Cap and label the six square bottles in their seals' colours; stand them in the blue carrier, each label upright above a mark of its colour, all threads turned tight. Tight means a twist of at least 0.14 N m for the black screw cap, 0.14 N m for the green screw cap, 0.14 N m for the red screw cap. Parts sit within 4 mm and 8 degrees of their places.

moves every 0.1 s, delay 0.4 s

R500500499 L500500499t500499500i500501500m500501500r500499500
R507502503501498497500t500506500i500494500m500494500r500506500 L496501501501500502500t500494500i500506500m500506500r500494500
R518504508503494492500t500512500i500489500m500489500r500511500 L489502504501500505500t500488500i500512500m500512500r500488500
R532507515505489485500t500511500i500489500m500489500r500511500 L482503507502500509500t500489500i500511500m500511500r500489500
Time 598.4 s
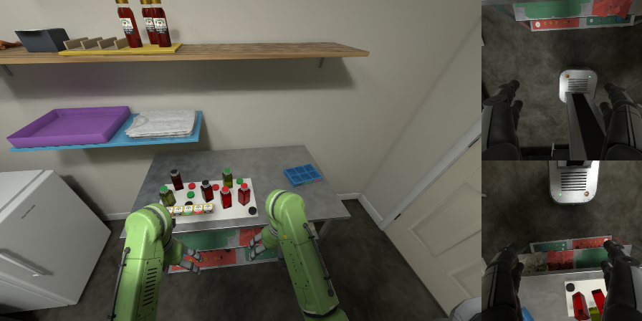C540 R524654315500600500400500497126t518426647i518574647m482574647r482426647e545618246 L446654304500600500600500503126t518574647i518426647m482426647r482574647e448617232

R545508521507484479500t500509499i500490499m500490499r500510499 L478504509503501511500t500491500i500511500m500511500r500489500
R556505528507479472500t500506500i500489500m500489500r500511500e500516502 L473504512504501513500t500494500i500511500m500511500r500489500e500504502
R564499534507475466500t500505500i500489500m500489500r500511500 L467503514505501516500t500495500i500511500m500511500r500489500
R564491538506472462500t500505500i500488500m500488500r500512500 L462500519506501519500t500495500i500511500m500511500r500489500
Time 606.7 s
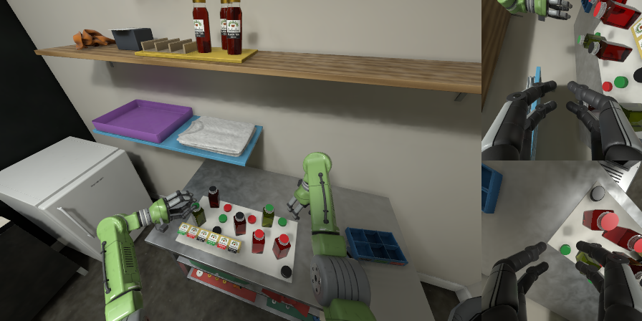C540 R558655355502600499407501464045t518469646i518531646m482531646r482469646e550612282 L449643357583516553493598481015t518516647i518484646m482485647r482516646e437634258

R436505502500514501500 L506530478501504499500
R437505502500514501500 L506532478500505499500
R436505502501515502500e475496511 L506532478500505499500e500504499
R436504502501515502500e473495512 L506531478501505499500e501504497
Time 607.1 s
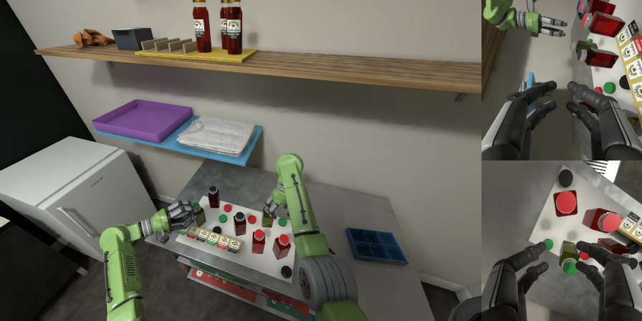C540 R535657356502600499402502481045t518469646i518531646m482531646r482469646e542611281 L451652351586515549493598482015t518516647i518484646m482485647r482516646e438636255

R437505502501514501500e471493514 L506531477501504499500e501505497
R438511501501513501500 L506530478500504499500
R441518501501513501500 L505527480500504499500
R449531501501512501500 L505523483501504499500
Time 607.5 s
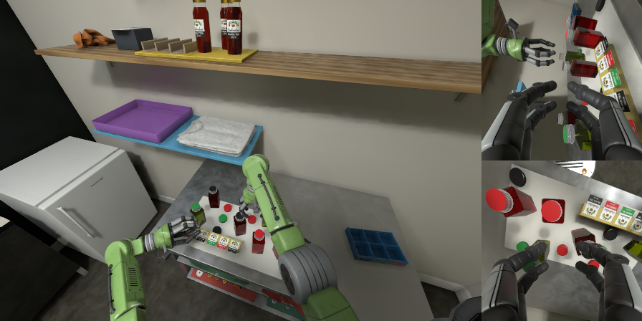C540 R508659357502600499400502502045t518469646i518531646m482531646r482469646e532608285 L453665342589514544493598483015t518516647i518484646m482485647r482516646e439638252

R460543502501509502500 L504520486501503499500
R475552501501506502500 L504516488
R487553500 L504511491500502500500
R496543499501501501500 L503506494
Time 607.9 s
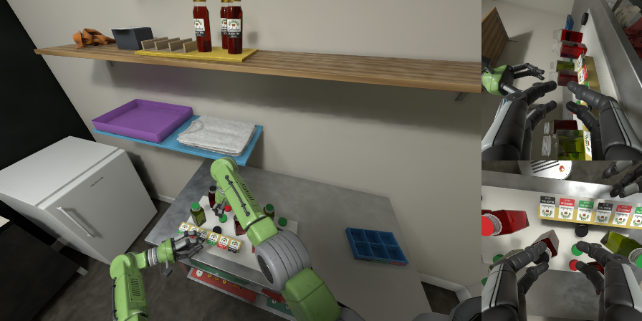C540 R482664358501600499402502522045t518469646i518531646m482531646r482469646e519605291 L455677333591511539494599484015t518516647i518484646m482485647r482516646e440640251

R500529500
R502514500
hold
R502500499501500501500
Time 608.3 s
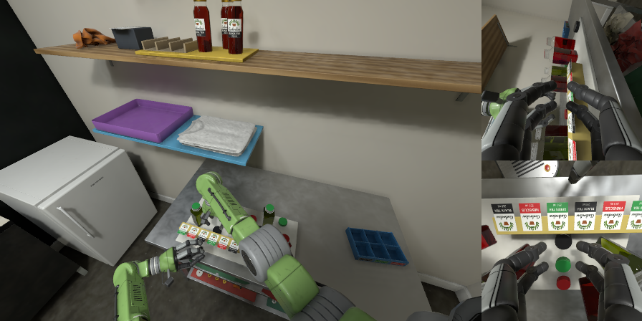C540 R470684359501600499405501531045t518469646i518531646m482531646r482469646e512608296 L457685328593510536495599485015t518516647i518484646m482485647r482516646e440642251

hold
hold
hold
hold
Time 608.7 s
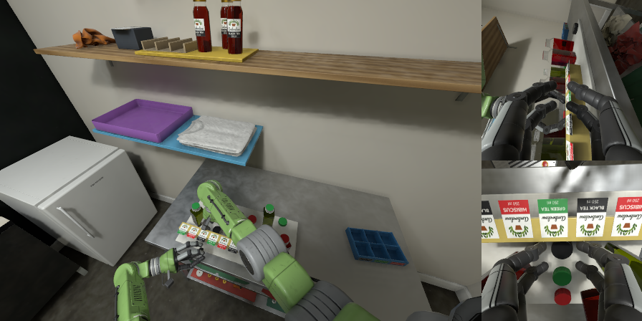C540 R469692359501600499405501532045t518469646i518531646m482531646r482469646e511611296 L457685328593510535495599485015t518516647i518484646m482485647r482516646e439642251

hold
R502499499
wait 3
R501508499 L496506505
R501516500 L491513511
R501519500 L490516516
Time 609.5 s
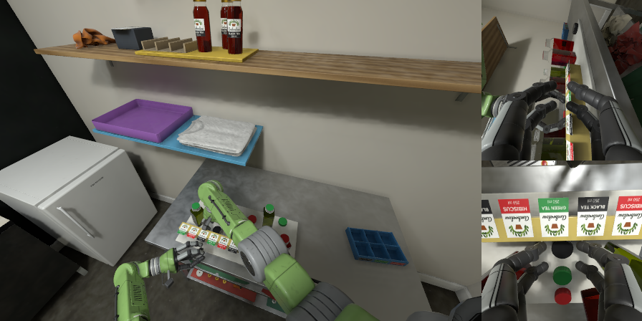C540 R469692359500600500405500532045t518469646i518531646m482531646r482469646e511611296 L457685328593510535495599485015t518516647i518484646m482485647r482516646e439642251

R500516501 L493514519
R501510499 L499508518
L504502515500499501500
R502500498501500500500 L505499508
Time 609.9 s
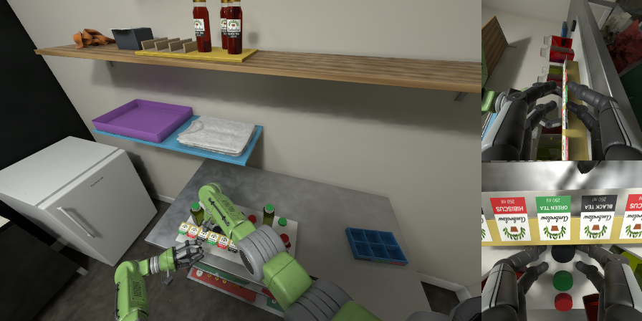C540 R469696359500600500405500532045t518469646i518531646m482531646r482469646e510612297 L454689331593509535495599486015t518516647i518484646m482485647r482516646e436642256

hold
hold
hold
hold
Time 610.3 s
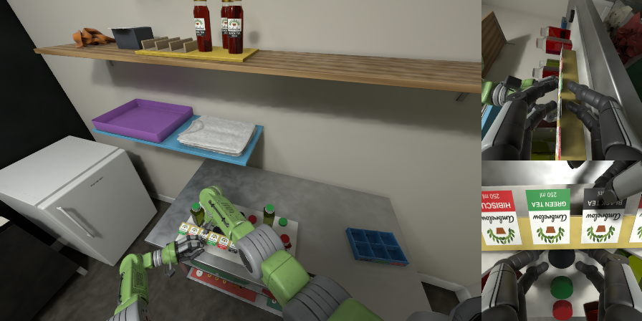C540 R470700359500600500405500532045t518469646i518531646m482531646r482470646e510612298 L454692338593509536496599485015t518516647i518484646m482485647r482516646e432641263

hold
Rt500505500i500496500m500495500r500505500 Lt500495500i500505500m500505500r500495500
hold
Rt500505500i500495500 Lt500495500i500505500m500505500r500495500
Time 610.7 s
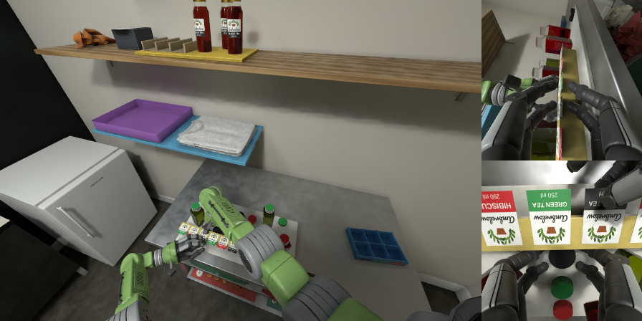C540 R469700359500600500405500532046t518469646i518531646m482530646r482469646e510612298 L454692338593510536495599485015t518516647i518484646m482485647r482516646e432641264

Rt500505500i500495500m500495500r500505500 Lt500495500i500505500m500505500r500495500
Rt500505500m500496500r500505500 Lt500495500i500505500m500505500r500495500
Rt500505500i500495500m500496500r500505500 Lt500495500i500505500m500505500r500495500
Rt500505500i500495500m500496500r500505500 Lt500498499i500503499m500503499r500498499
Rt500499500i500495500m500501500r500505500 Lt500494496i500509495m500510495r500491495
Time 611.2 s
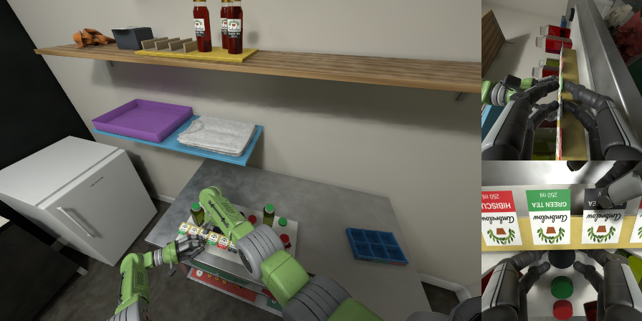C540 R469700359500600500405500532039t518474646i518529646m482526646r482473646e510612298 L454692338593510536495599485006t518511647i518489647m482489647r482511647e432641264

Rt500499500i500495500m500501500r500505500 Lt500493496i500510494m500511494r500490494
Ri500494500r500505500 Lt500498499i500504498m500504498r500495498
R502500498r500499500 Li500503499m500504498
Rt500503499i500494499m500495499r500504499 Li500503499r500496499
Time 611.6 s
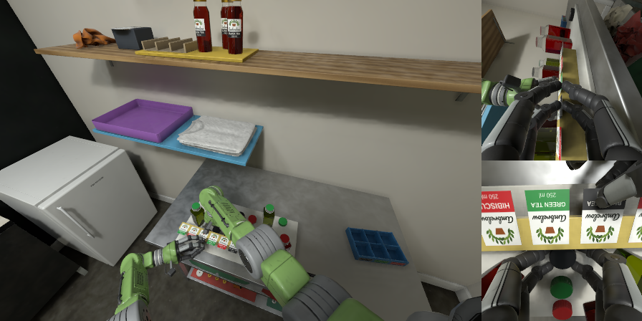C540 R469700360500600500405500532031t518480647i518527647m482523647r482479646e510612298 L454692338593510536495599485000t518506647i518493647m482493647r482508647e432641264

Rt500510497i500485495m500485496r500514495
Rt500516494i500476491m500477491r500523490
R502495498t500516494i500474490m500476491r500524489 L500497498
R502486499i500476491m500478491 L500492497
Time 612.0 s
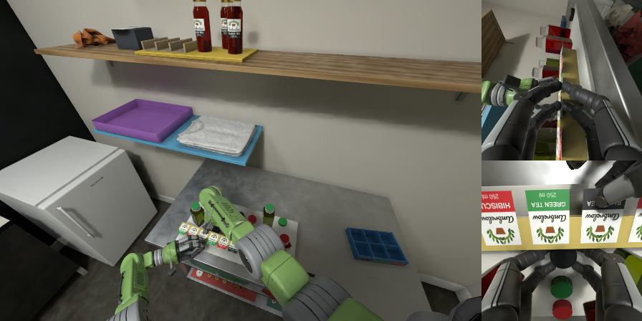C540 R469700360500600500405500532031t518479647i518526647m482524647r482482647e510612298 L454692338593510536495599485000t518506646i518493646m482493646r482507646e432641264

R501472499 L500487497501501501500r500496498
R501458498t499515494 L499483498503502502500
R501448498500498500500 L497479500505504503500
R503443499499494500500 L496476502508505504500
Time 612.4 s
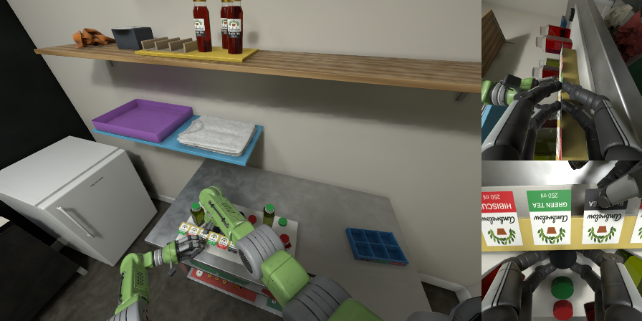C540 R470700359500600500405500532025t519482646i518523646m482520646r482484646e510612298 L454692338593510536495599485000t518506646i518493646m482493646r482507646e432641263

R507447500499483500500e504486499 L495471505511507506500
R512456500499468500500 L494465507513509508500
R517469499499456499500 L493461508515511509500
R520479499499450499500 L493461507515512510500
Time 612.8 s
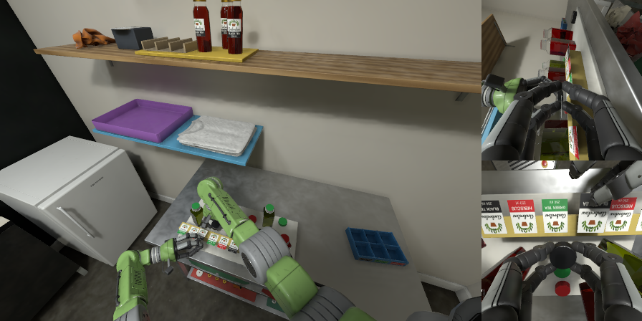C540 R470684359500600501405500531025t519482646i518522646m482520646r482484646e512609295 L453685338593511534492599489000t518506646i518493646m482493646r482507646e433640261

R520487498500448500500 L492460507516511510500
R520493498500447500500 L492459507516511509500
R520495498499447500500 L493461507515511509500
R519495499499448500500 L494464507514510509500
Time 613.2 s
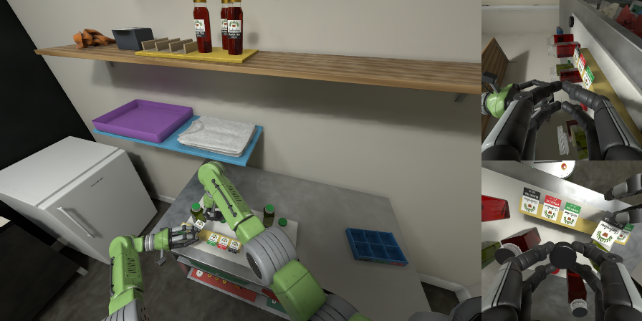C540 R475666359500600501402500482025t519482646i518522646m482520646r482484646e516607293 L450671341596517523480597512000t518506646i518493646m482493646r482507646e431635266

R519495499500448500500 L494468506512509507500
R520496498500447500500 L495472504510508506500
R519495498500451500500 L497476503509507505500
R516496499500459500500e506511501 L498482502507505505500e496482509
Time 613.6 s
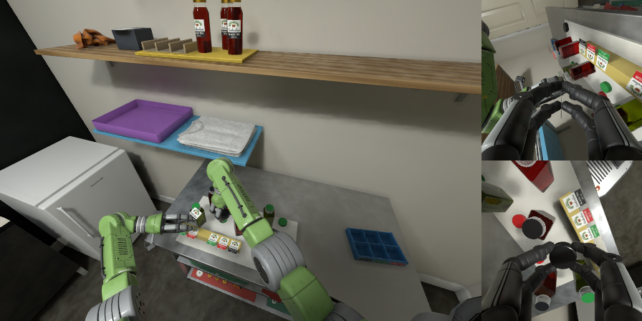C540 R482663359499600500434500425025t519482646i518522646m482520646r482484646e519610292 L447656343596526514471590533000t518506646i518493646m482493646r482507646e428630270

R511497499500472500500e503509502 L499488501505503503500e497485507
R506498499500487500500e501504502 L500494500
Re500500502
Li500503499
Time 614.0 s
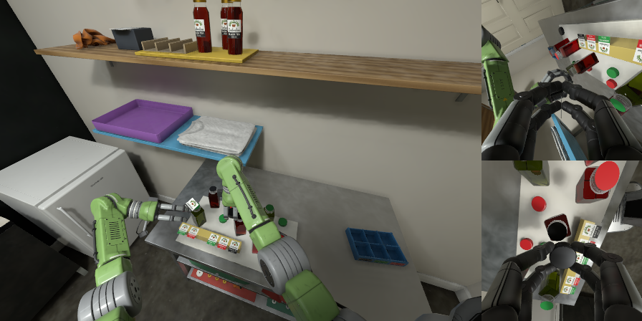C540 R490661359499600500510500400025t519482646i518522646m482520646r482484646e524615290 L444644346594534508467579552000t518506646i518493646m482493646r482507646e426621275

hold
hold
hold
hold
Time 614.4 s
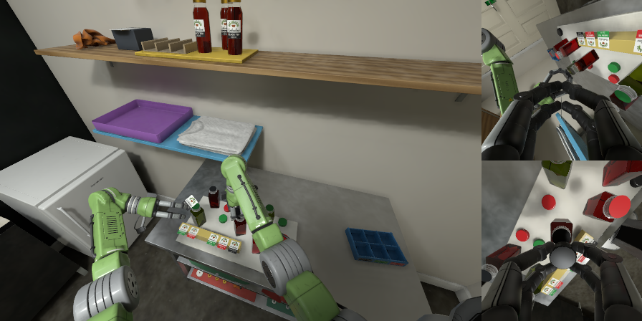C540 R492661359499600499528500404025t519482646i518522646m482520646r482484646e524616291 L443642346593535507467577555000t518506646i518493646m482493646r482507646e426619276

hold
R506506501 L501499498
R512513503501500499500
R513516503
R510515502
R505514501
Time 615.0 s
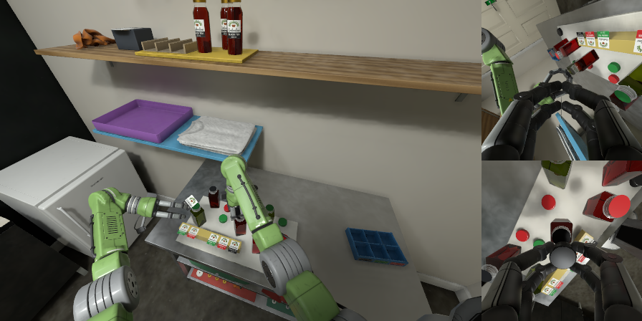C540 R492661359499600499527500404025t519482646i518522646m482520646r482484646e524616291 L443642346593535507467577554000t518506646i518493646m482493646r482507646e426620276

R502512500500501500500
R501508499501508500500
R501504499501518500500
R502502498500532500500
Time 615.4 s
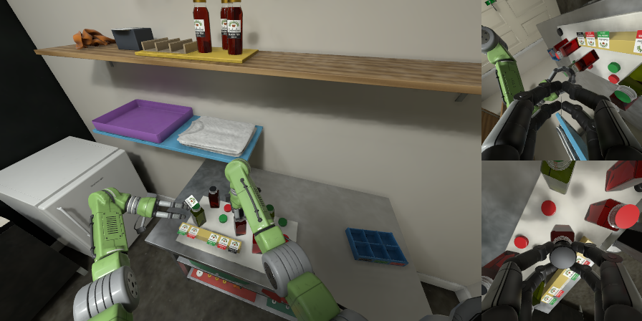C540 R496667360500600500527500404025t519482646i518522646m482520646r482484646e526619290 L443642346593535507467577554000t518506646i518493646m482493646r482507646e426619276

R502502499500544501500
R502502500500550501500
R502502499500552500500
R502503498500553500500
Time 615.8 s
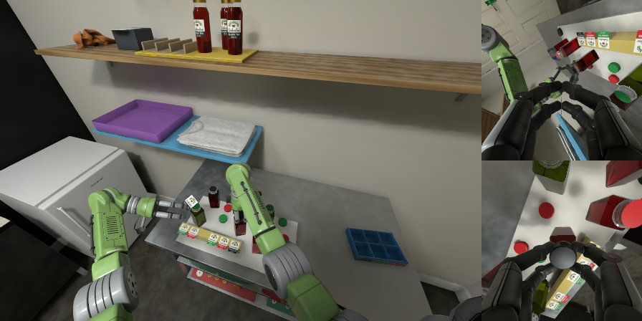C540 R496670361500600501515501401025t519482646i518522646m482520646r482485646e526620290 L443642346593535507467577555000t518506646i518493646m482493646r482507646e426620276

R502503498500553500500
R502502498500552500500i501478491m501479491r501523489 Li500504498
R502502498500552500500i501478492m501479491r501523489
R502503498500552501500
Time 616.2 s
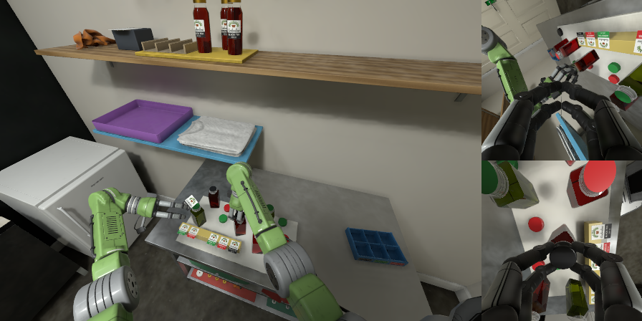C540 R497670361500600501443501418025t519482646i518522646m482520646r482485646e527617290 L443642346593535507467577555000t518506646i518493646m482493646r482507646e426620276

R501502498500553501500
R501502498500553500500 Li500503499
R501503498500552500500
R501502497500552500500
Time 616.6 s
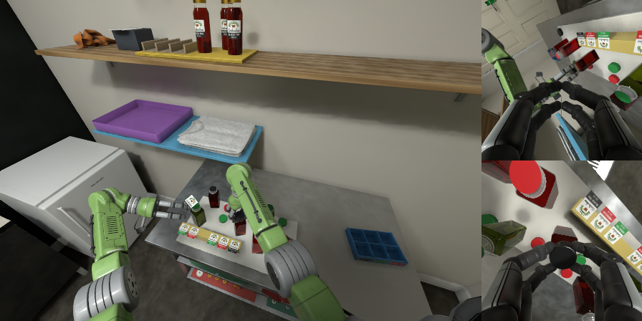C540 R497670361501600501405501470024t519482646i518522646m482520646r482485646e527615290 L443642346593535507467577555000t518506646i518493646m482493646r482507646e426620276

R501502497500553500500e500497499
R501503498501553500500
R500502498501552500500
R500502498500552500500
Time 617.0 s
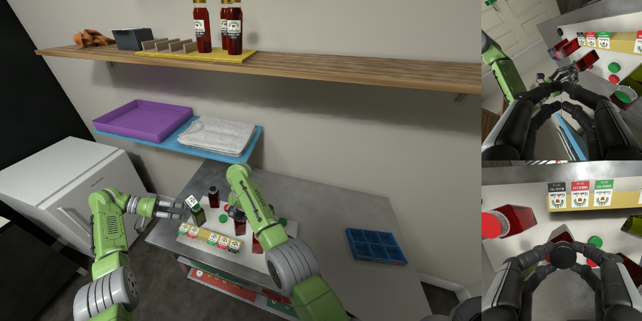C540 R497670361501600501410500543024t519482646i518522646m482519646r482484646e527611289 L443642346593535507467577555000t518506646i518493646m482493646r482507646e426620276

R500503498500551501500 Li500504498
R501502498500546501500i501478492m501479491r501523489e500498500
R501501498500537500500i501478492m501479491r501523489
R501493499500520500500i501478492m501479491r501523489e500499501 Li500504499
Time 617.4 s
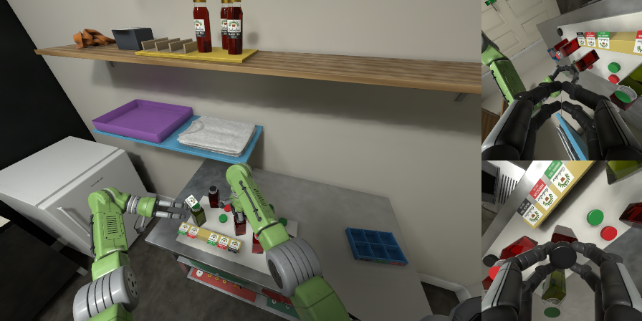C540 R497670360501600501471500596024t519482646i518522646m482520646r482484646e527608289 L443642346593535507467577555000t518506646i518493646m482493646r482507646e426619276

R502483501500501502500t499515493i501478492m501479491r501523489e502496501 Li500503499
R504476505501479507500i501478492m501479491r501523489e507496503
R507475508502462511500i501478492m501479491r501523489e511498506 L502498498e500499501
R510477509504454513500t499515494i501477492m501478491r501523490e513498508 Le499496502
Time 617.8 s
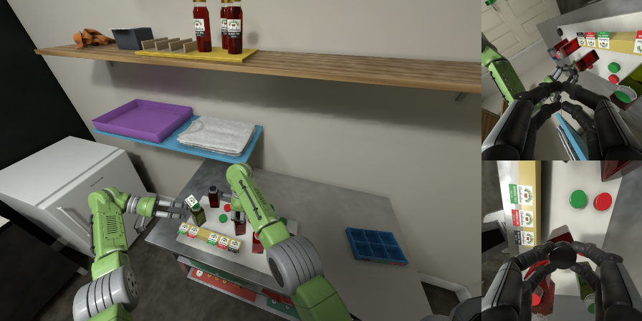C540 R497670360500600500526500597024t519482646i518522646m482520646r482485646e527606289 L443642346593535507467577555000t518506646i518493646m482493646r482507646e426619276

R510478510506452514500i501477492m501478491r501523490 L503498499
R509479511508452515500i501477492m501478491r501523490 L509499500
R509480511510453515500i501477491m501478491r501523489 L518500502
R509479511514453515500i501477491m501478491r501523489 L529500504i500504498
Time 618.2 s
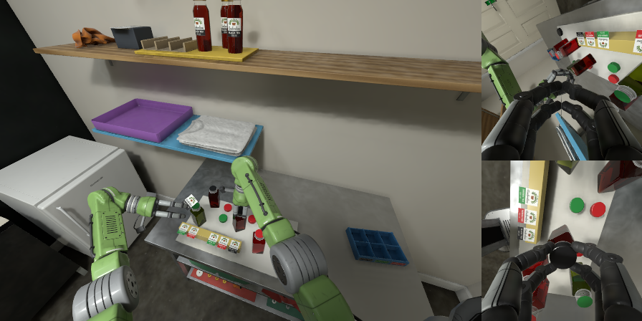C540 R498662361492600500503500600024t519482645i518523646m482520646r482485646e530605289 L444641346593535507467577554000t518506646i518493646m482493646r482507646e426619275

R510479510516454515500i501477491m501478491r501523489 L537499506
R510480510519455515500i501477491m501478491r501522489 L541499506
R509480510521457515500i502477491m501478491r501522489 L541498506i500503499
R509480510523458515500i502477491m501478491r501522490 L541499507500501500500
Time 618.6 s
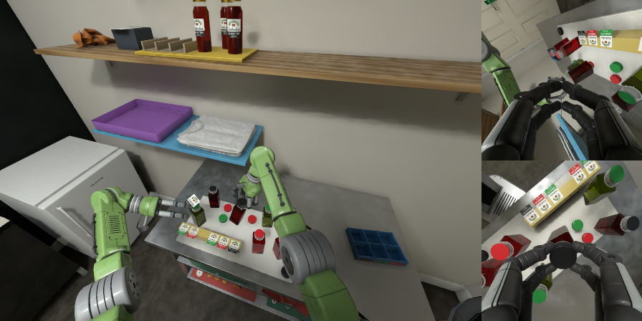C540 R501654366472596498440484579025t519482646i518523646m482520646r482485646e535605292 L447642347593535507467577554000t518506646i518493646m482493646r482507646e427620275

R508480511525459515500i502477491m502478491r501522490 L541499507
R508481511528460515500i502477491m502478491r501522490 L540499507
R508481510529462515500i502477491m502478491r502522490 L539499506
R508482508527469513500i502477491m502478491r502522490 L532499505501499500500
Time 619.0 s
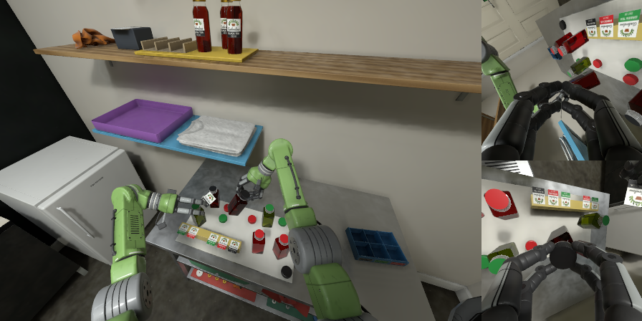C540 R504646371453588498413454520025t519482646i518523646m482520646r482485645e541606296 L463642350593535507467577555000t518506646i518493646m482493646r482507646e433625274

R506486506523476511500i502477491m502478491r502522490 L523499503
R503491502514486507500i502477491m502478491r502522490 L512499500i500504498e504498501
Ri502477491m502478491r502522490e503502504
Ri502477491m502478491r502522490 Le500498502
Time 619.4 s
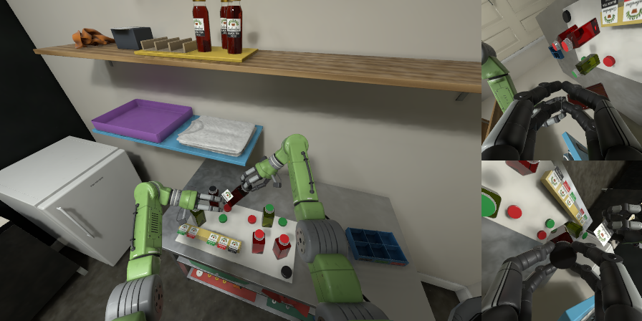C540 R506638376436577498433443452025t519482645i518523646m482520646r482485645e546606301 L479642353593535506468577555000t518506646i518493646m482493646r482507646e439627274

Ri502477491m502478491r502522490 Li500504499
Ri502477491m502478491r502522490 L500498499i500503499
Ri502477491m502478491r502522490
Ri502477491m502478491r502522490
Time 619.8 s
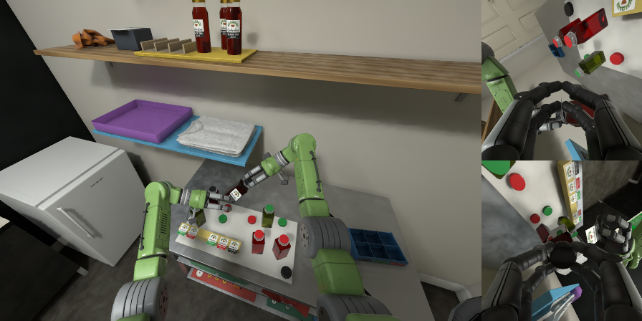C540 R507634378429571499452451427025t519482645i518523646m482520646r482485645e549607303 L486642354593535507467577555000t518506646i518493646m482493646r482507646e441627274

Ri502477491m502478491r502522490
R499498498i502477491m502478491r502522490
Ri502477491m502478491r502522490
Ri502477491m502478490r502522490
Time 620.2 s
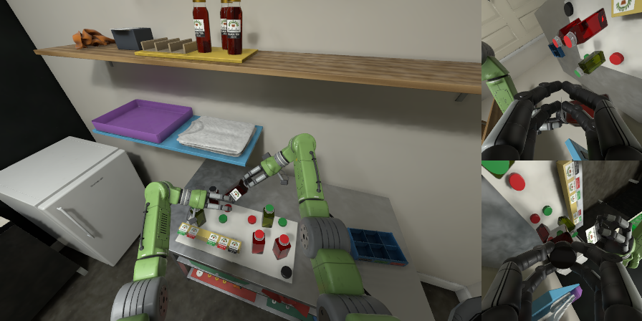C540 R508635378429571499452451428025t519482645i518523646m482520646r482485645e549607303 L486642354593535507467577555000t518506646i518493646m482493646r482507646e441627274

Ri502477491m502478490r502522490
Ri502477491m502478490r502522490 Li500504498
R501499499498502501500i502477491m502478490r502522490 L501501501
R501499499494507501500i502477491m502478490r502522490 L502503505500500499500
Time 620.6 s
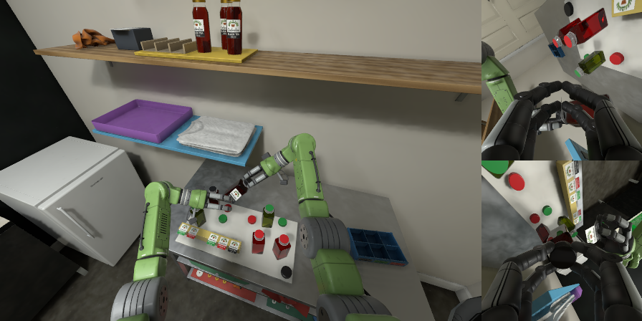C540 R507635378429571499452451428025t519482645i518523646m482520646r482485645e549607303 L486642354593535507467577555000t518506646i518493646m482493646r482507646e441627274

R501498499490510500500i502477491m502478490r502522490 L503505509501501498500i500503499
R500498498489511500500i502477491m502478490r502522490 L503506511
R500498498492509500500i502477491m502478490r502522490 L503505510500499499500
Ri502477491m502478490r502522490 L502504508498497501500
R500498498499501501500i502477491m502478490r502522490 L502503505494494504500
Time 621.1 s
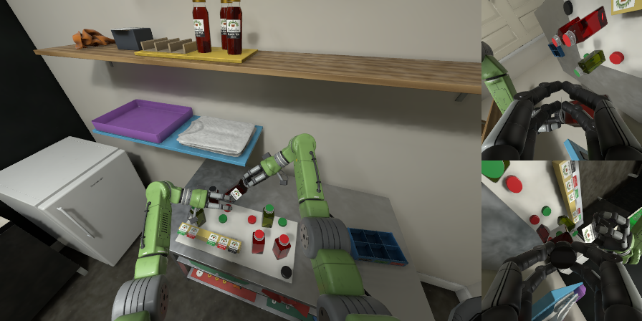C540 R507635378429571499447446434025t519482645i518523646m482520646r482485645e549607303 L486643356594534506468577555000t518506646i518493646m482493646r482507646e441627275

Ri502477491m502478490r502522490 L502502504490490508500
Ri502477491m502478490r502522490 L503501503488488510500
Ri502477491m502478490r502522490 L503498502487487510500
Ri502477491m502478490r502522490 L504497501486486511500i500504498
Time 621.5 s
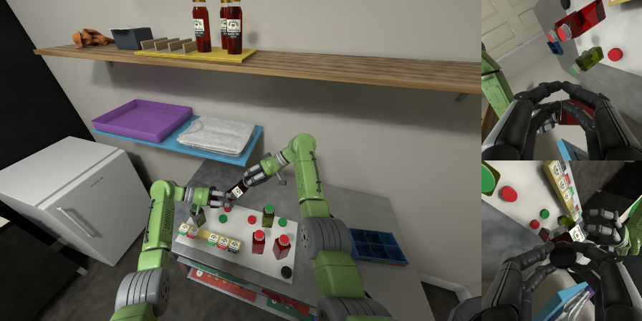C540 R507635378429571499441441445025t519482645i518523646m482520646r482485645e549606302 L487646361593535508466579551000t518506646i518493646m482493646r482507646e441627279

Ri502477491m502478490r502522490 L504497501486486511500
Ri502477491m502478490r502522490 L504496501488488510500
Ri502477491m502478490r502522490 L504497501490491508500
Ri502477491m502478490r502522490 L502498500493494505500i500503499
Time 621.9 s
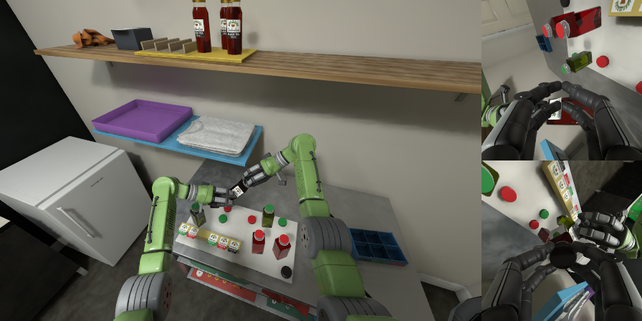C540 R507635378429570499441440445025t519482645i518523646m482520646r482485645e549606302 L488646362586549515449580531000t518506646i518493646m482493646r482507646e443626277

Ri502477491m502478490r502522490
Ri502477491m502478490r502522490 L500499499
Ri502477491m502478490r502522490
Ri502477491m502478490r502522490
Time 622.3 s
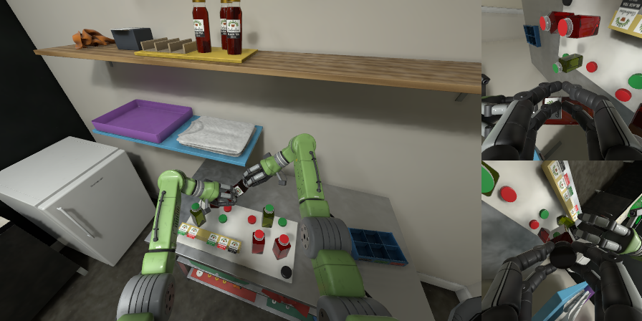C540 R507635378429570499441440445025t519482645i518523646m482520646r482485645e549606303 L490646363576562519435576509000t518506646i518493646m482493646r482507646e445624276

Ri502477492m502478491r502522491
Ri502477492m502478491r502522491
Ri502477491m502478490r502522490 L499499499
Ri502477491m502478491r502522490
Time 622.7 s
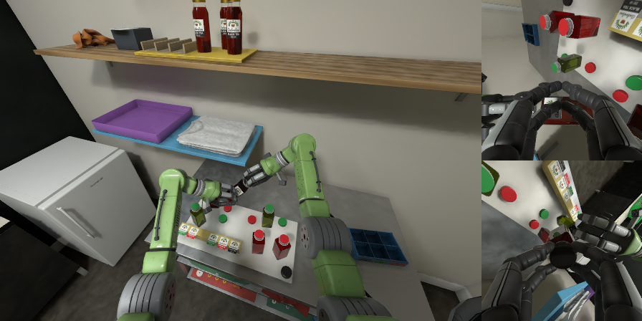C540 R507635378429571499441440445025t519482645i518523646m482520646r482485645e549606302 L490646363575563519435575507000t518506646i518493646m482493646r482507646e446623276

Ri502477491m502478491r502522490
Ri502477491m502478491r502522490
Ri502477491m502478491r502522490
Ri502477491m502478491r502522490 L500499498500499501500
